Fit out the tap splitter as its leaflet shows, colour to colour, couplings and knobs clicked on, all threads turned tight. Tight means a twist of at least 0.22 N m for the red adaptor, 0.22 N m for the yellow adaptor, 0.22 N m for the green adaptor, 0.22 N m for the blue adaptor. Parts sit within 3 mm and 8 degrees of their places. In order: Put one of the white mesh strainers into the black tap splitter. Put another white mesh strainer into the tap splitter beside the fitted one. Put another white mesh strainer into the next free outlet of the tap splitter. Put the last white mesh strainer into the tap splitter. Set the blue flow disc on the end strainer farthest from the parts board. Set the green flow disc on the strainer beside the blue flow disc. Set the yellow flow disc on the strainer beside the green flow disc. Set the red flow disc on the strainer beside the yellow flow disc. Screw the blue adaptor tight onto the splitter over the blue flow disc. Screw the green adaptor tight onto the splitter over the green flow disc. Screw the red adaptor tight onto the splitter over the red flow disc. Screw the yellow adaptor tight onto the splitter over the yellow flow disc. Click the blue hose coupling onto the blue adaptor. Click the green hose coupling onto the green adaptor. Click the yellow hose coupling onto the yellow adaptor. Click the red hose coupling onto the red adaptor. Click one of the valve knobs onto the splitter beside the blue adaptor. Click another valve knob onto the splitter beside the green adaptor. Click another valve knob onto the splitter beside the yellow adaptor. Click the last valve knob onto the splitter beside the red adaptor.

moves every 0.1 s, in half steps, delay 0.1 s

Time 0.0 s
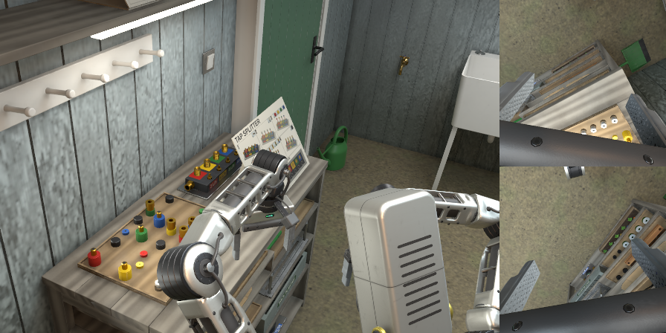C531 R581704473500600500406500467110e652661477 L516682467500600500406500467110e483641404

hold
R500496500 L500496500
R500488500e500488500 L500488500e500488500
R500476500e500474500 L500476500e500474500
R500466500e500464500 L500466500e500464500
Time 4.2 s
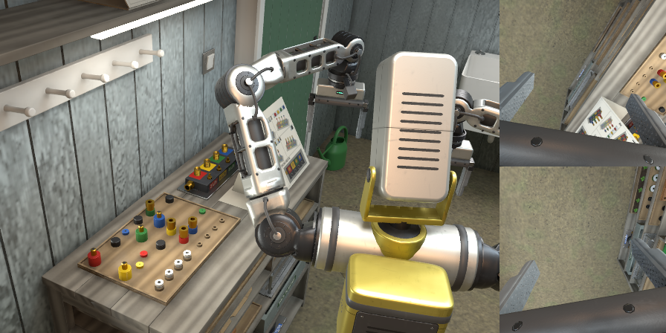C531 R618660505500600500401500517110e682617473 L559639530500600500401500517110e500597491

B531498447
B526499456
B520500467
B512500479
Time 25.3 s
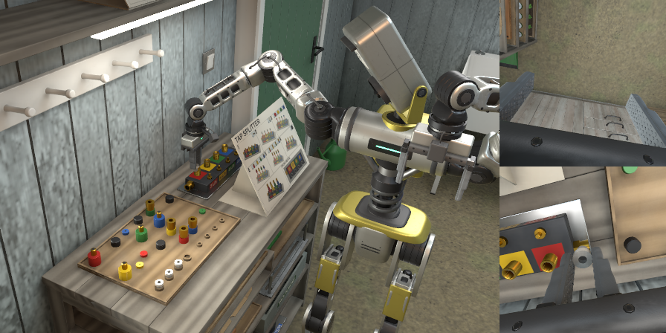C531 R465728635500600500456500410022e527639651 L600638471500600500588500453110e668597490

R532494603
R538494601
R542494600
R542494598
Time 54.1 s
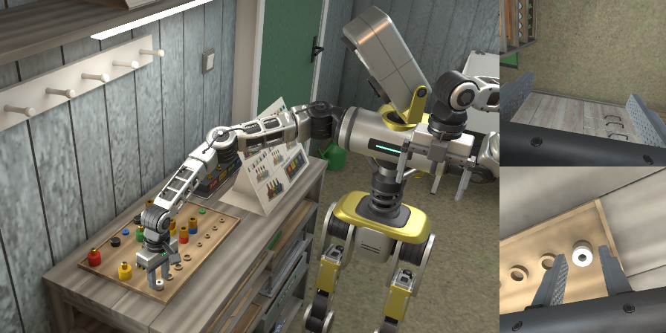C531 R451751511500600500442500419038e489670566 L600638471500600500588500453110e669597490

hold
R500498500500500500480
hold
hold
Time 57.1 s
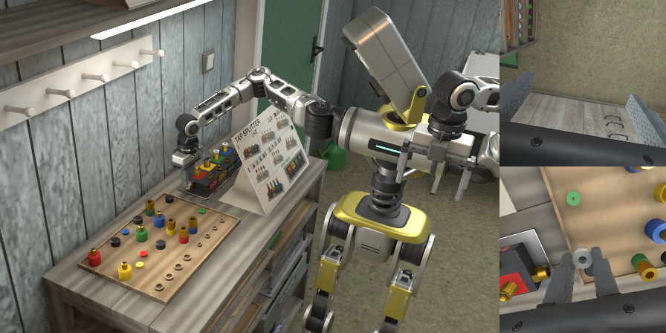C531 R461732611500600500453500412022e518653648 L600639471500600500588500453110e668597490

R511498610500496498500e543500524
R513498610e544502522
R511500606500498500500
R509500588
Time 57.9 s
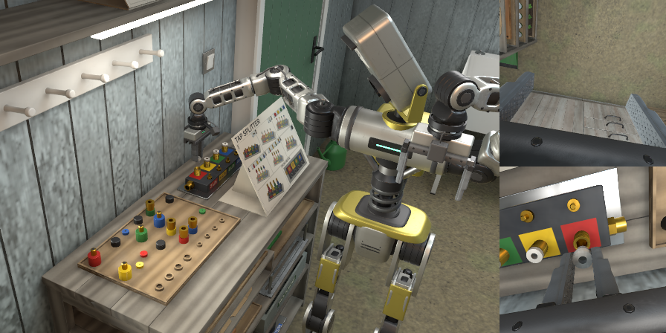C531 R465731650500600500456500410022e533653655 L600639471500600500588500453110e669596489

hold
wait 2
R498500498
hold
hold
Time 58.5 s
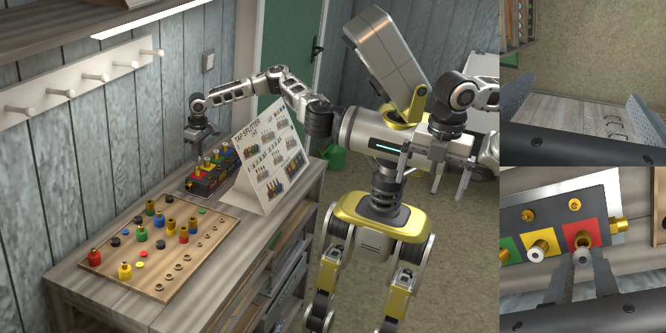C531 R465731650500600500456500410022e533653655 L600638471500600500588500453110e669596489

hold
R500516500
R502530500
R500530500
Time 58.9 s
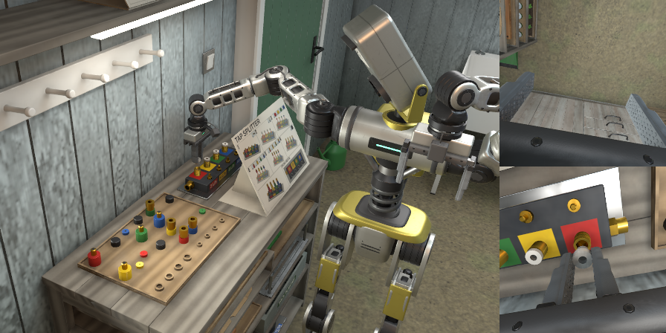C531 R465733650500600500456500410022e532654655 L600639471500600500588500453110e669596489

R500524502
R500520500
R500518500
R500516500
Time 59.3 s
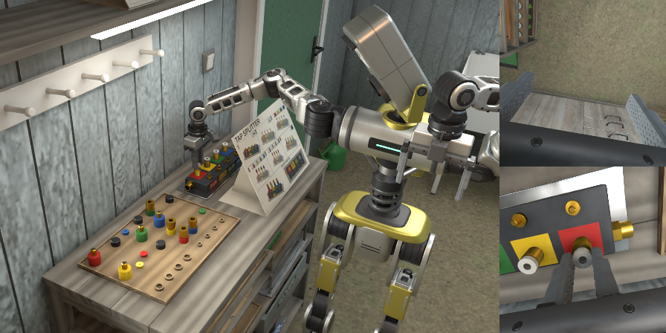C531 R465738650500600500456500410022e531656655 L600638471500600500588500453110e669596489

R500510500
R500506500
hold
hold
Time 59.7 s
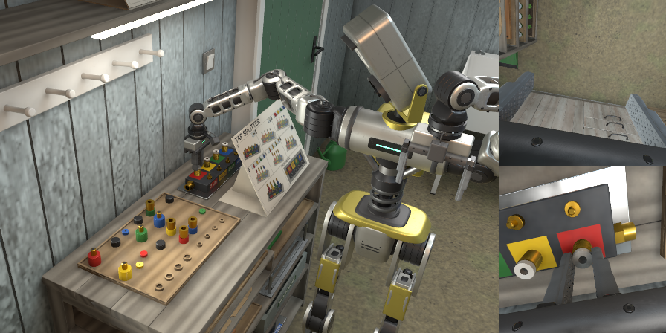C531 R465741650500600500456500410022e531657655 L600639471500600500588500453110e669596489

hold
R500498500500500500512
hold
hold
hold
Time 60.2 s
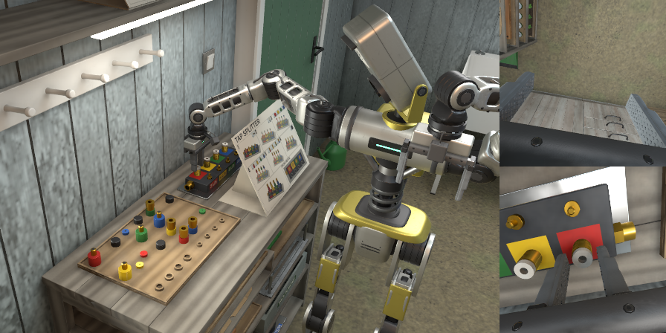C531 R465741650500600500456500410034e531657654 L600639471500600500588500453110e669596489

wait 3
R498480498500500500504
R495462491
R483466472500502500500
R468480450
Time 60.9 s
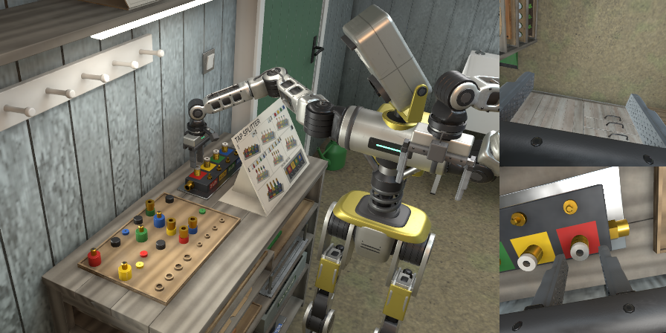C531 R464736649500600500456500410038e531655655 L600638471500600500588500453110e669596489

R455496428500504500500
R448504417500506500500
R446508415500506500500e438514462
R444508412500508500500
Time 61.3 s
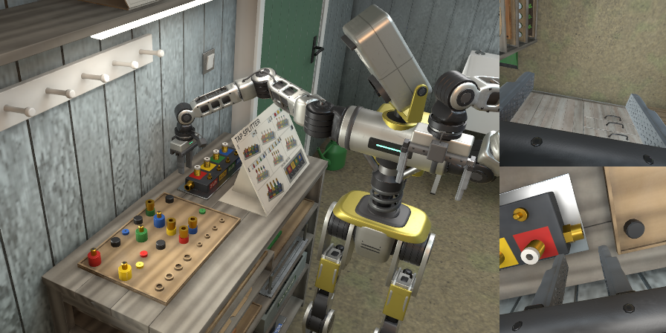C531 R455734635500600500454500411038e521654650 L600639471500600500588500453110e669596489

R444508412500508500500
R444508412498508502500
R446510415500508502500
R446508415500508500500
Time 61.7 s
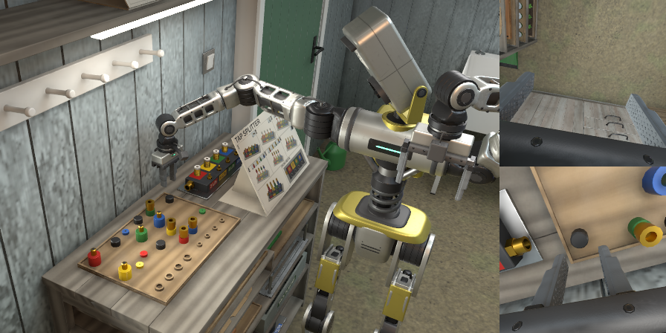C531 R442737613500600500448500415038e507657639 L600638471500600500588500453110e668597490

R446508413500508500500
R444508412500508500500
R444508412500506502500
R448508417500504502500
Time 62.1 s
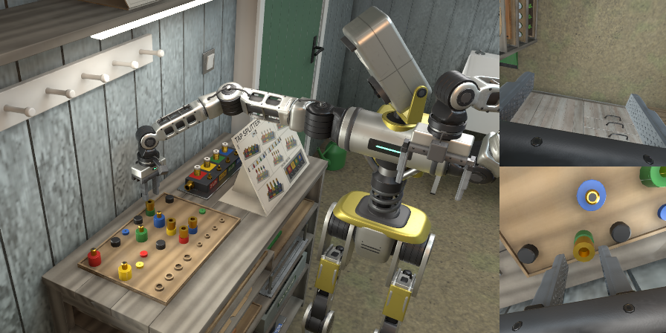C531 R429738594501600500443501418038e494658621 L600638471500600500588500453110e668597490

R458508432
R468506452
R483502476
R495500493
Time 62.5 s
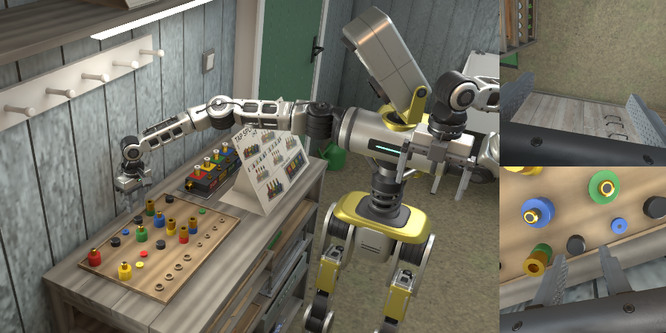C531 R421740581500600500442500419038e487661601 L600639471500600500588500453110e668597490

hold
hold
R500500500 B501500501
B510500503
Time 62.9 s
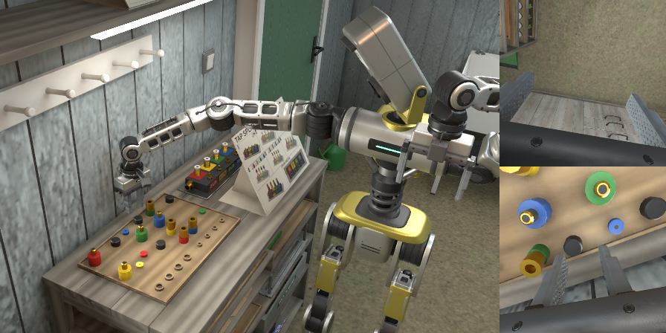C531 R421740581500600500442500419038e487661600 L600638471500600500588500453110e668597490

B523500508
B533500511
B532500510
B519500506
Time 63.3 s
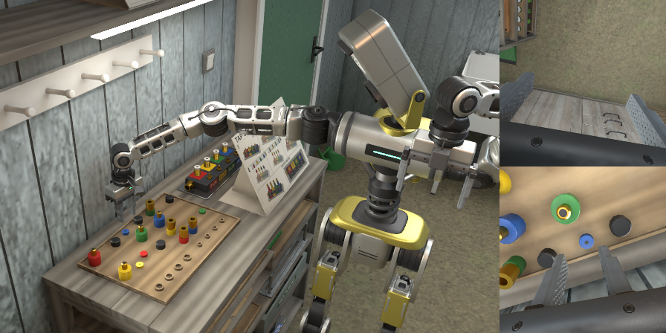C531 R416740566500600500444500417038e482661590 L597639461500600500590500456110e666597483

hold
hold
hold
hold
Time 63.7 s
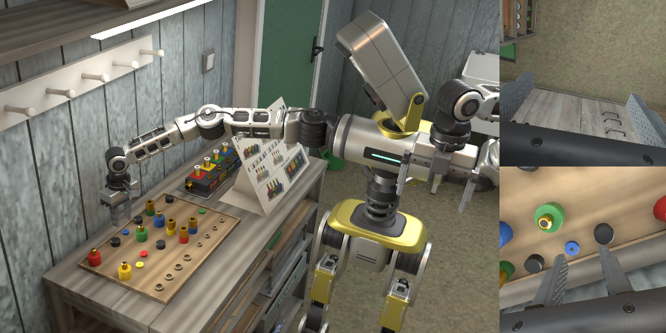C531 R415740563500600500444500417038e480661584 L597638459500600500590500456110e665597479

hold
hold
hold
hold
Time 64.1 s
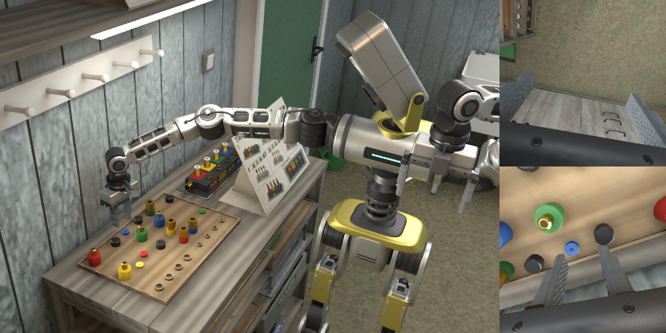C531 R415740563500600500444500417038e480661584 L597638459500600500590500456110e665597480

R499500504
R503502523
R504508539
R501524531500502500500
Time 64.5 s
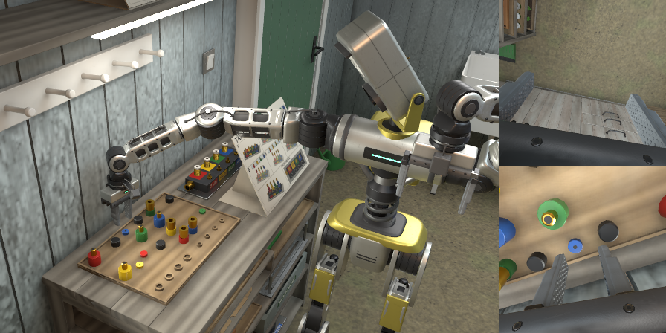C531 R415740566500600500444500417038e480661586 L597639459500600500590500456110e665597480

R500538510500504500500
R500546500500504500500
R498548500500504500500
R500540500
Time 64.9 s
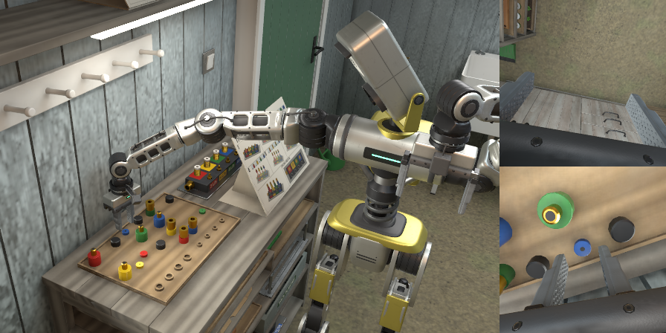C531 R415749569500600500442500419038e480664584 L597639459500600500590500456110e665597480

R500530498
R500518500
R500512500
hold
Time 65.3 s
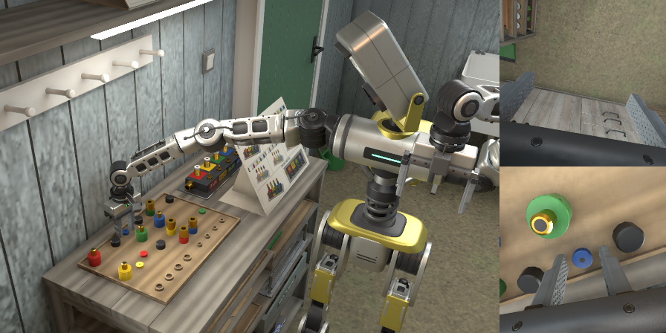C531 R415754569500600500442500419038e480670580 L597639459500600500590500456110e665597480

hold
hold
R500500500500500500480
hold
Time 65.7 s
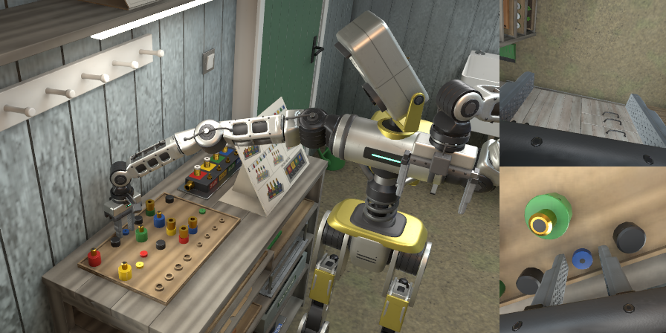C531 R415755569500600500442500419038e480671579 L597639459500600500590500456110e665597480

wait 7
R500500502
hold
hold
hold
R500476500
R502448500
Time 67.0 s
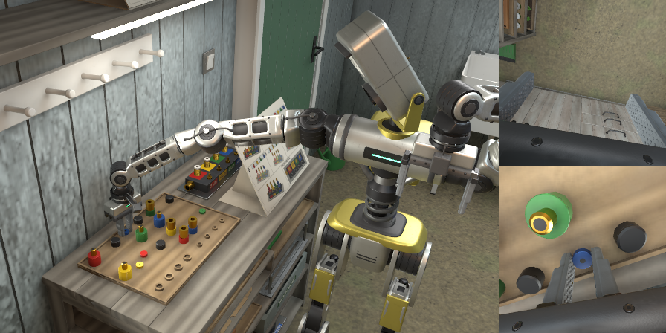C531 R415754569500600500442500419022e480671579 L597639459500600500590500456110e665597480

R503424505
R508416511
R521438536
R535468562
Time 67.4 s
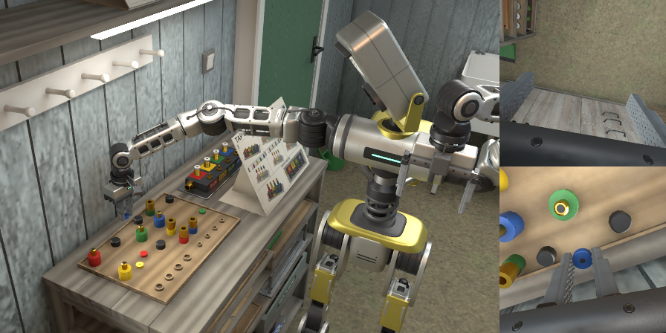C531 R416738571500600500442500419022e481661590 L597639459500600500590500456110e665597480

R546488582500498500500
R551496589e548492593
R554498593500496498500e553498587 Le500502502
R554498593500496498500e559498578
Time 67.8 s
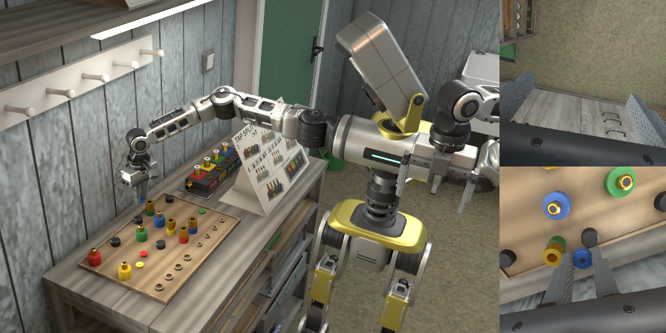C531 R425736586499600500442500418022e489657611 L597639459500600500590500456110e665597480

R554498593500496498500
R554498593500496498500
R554496593500496500500
R554496595500496500500
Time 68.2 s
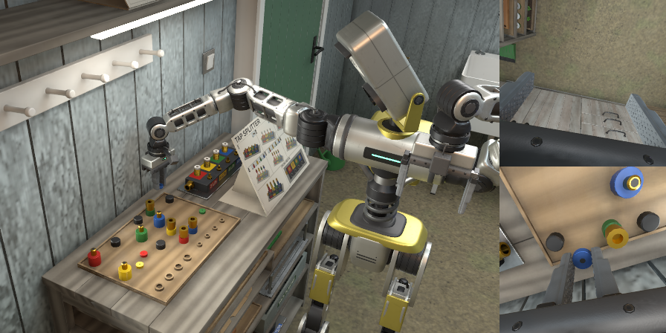C531 R438735610500600500445500416022e502656627 L597639459500600500590500456110e665597480

R552498595500494500500
R552498593500494500500e561502540
R554498593500496498500
R554498593500496498500
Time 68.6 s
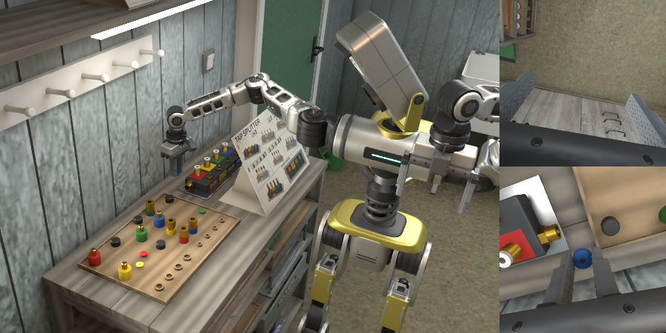C531 R449734628499600500448500414022e516654637 L597638459500600500590500456110e665597480

R552496593500496500500
R552496595500496500500
R554498595500496500500
R554498593500496500500
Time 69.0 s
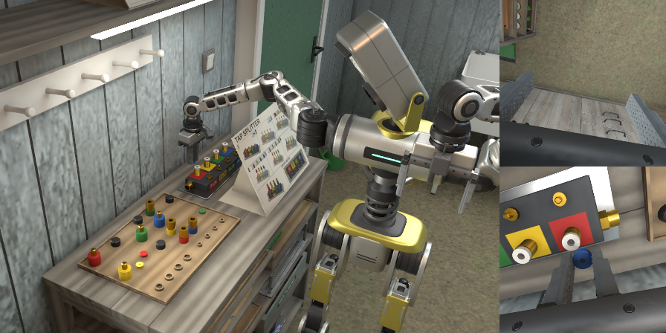C531 R462734652500600500452500413022e528654643 L597639459500600500590500456110e665597480

R552498593502496500500
R552498593502496498500
R554496593500496498500
R552496593500496500500
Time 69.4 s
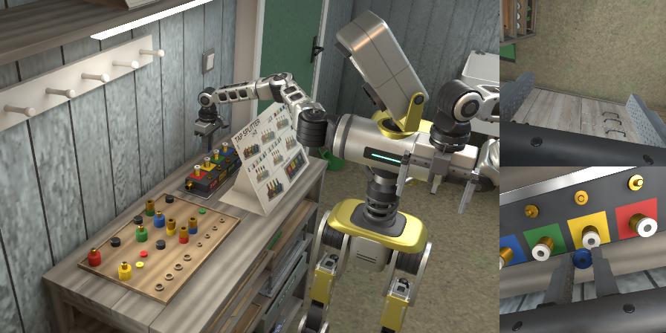C531 R474733672500600500454500411022e536656645 L597639459500600500590500456110e665597480

R552498595
R551498591502496500500
R543498574
R530498553
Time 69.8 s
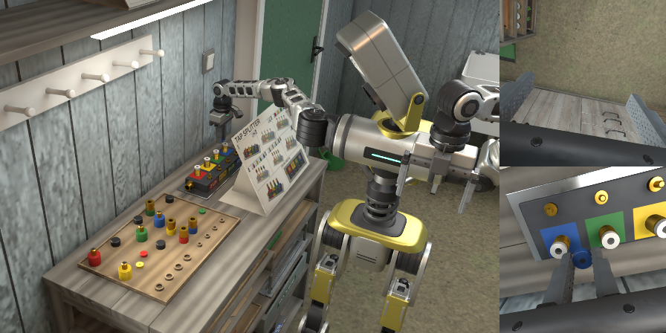C531 R485733692500600500456500410022e537660645 L597638459500600500590500456110e665597480

R516498529
hold
hold
R500500500
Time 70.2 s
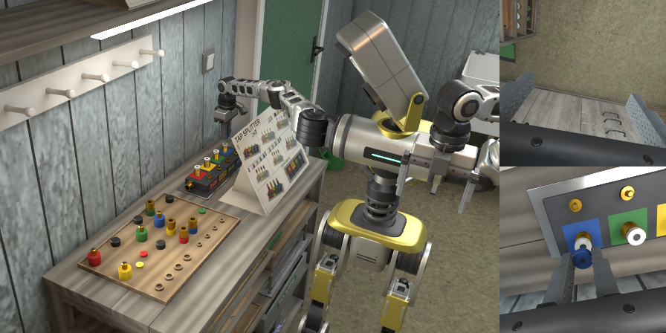C531 R488732697500600500457500410022e535662644 L597639459500600500590500456110e665597480

R500504502
R498514500
R498524500
R500526500
